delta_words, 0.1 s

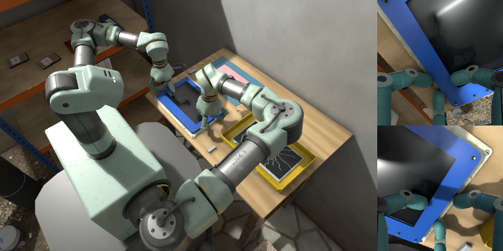R 19 813 590, -2 100 2, 62 2 -79, 40, tips 0 -28 131, 25 14 132, -25 14 132. L -160 812 767, 0 100 -1, 62 -1 -78, 29, tips 0 25 130, 16 -12 131, -17 -13 131. Base. Camera 1644, -6 82 58, 100 8 0

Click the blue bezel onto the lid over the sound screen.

R right 0 tipaway 0 open 10t500493503i503502500m497502500 L left 1 tipaway 0 open 17t500507502i509496501m491496501 B500500500
